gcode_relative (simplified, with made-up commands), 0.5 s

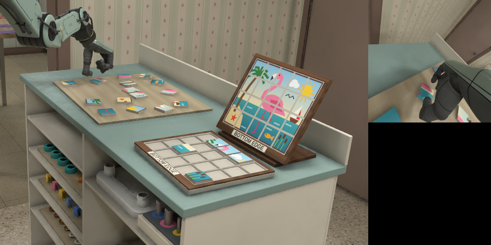R 331 734 39, 1 0 -100, 68 73 0, 29, tips 22 23 128, 22 90 130, 8 53 90, -14 48 80. Base. Camera 377 -1286 611, 14 93 -35, 99 -12 7

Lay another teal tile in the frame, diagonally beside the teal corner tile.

G91 G1 X-1.5 Y1.4 Z-1.6 A-0.1 B0.3 C0.5 S29.3
